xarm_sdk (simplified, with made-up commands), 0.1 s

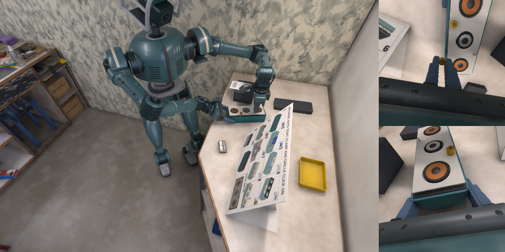R 330 266 17, 35 80 -49, 91 -41 0, 80. L 418 344 107, 0 0 -100, -81 58 0, 12. Base. Camera 987 -227 830, -63 23 -74, 40 91 -6
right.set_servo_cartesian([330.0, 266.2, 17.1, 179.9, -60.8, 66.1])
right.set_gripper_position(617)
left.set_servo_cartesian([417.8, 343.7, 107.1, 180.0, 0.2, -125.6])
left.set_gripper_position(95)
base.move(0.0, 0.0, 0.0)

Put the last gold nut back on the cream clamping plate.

right.set_servo_cartesian([330.2, 266.6, 17.4, 179.9, -61.2, 66.2])
right.set_gripper_position(540)
left.set_servo_cartesian([393.9, 354.4, 109.1, 180.0, 0.2, -101.6])
left.set_gripper_position(69)
base.move(0.1, -0.1, 0.0)
